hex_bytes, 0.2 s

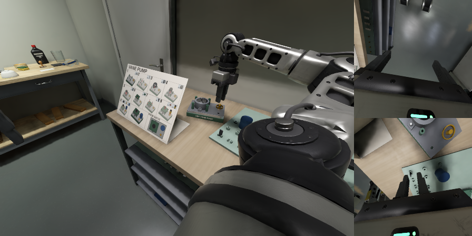R 191 254 495, 1 100 0, 78 0 63, 22. L -309 149 104, 0 100 0, -61 0 -79, 110. Base. Head -52 36. Camera 437, 0 59 81, 100 0 0

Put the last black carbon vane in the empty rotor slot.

6EA77DA0880F8107B9CD78008008008008008000007FB800800800800
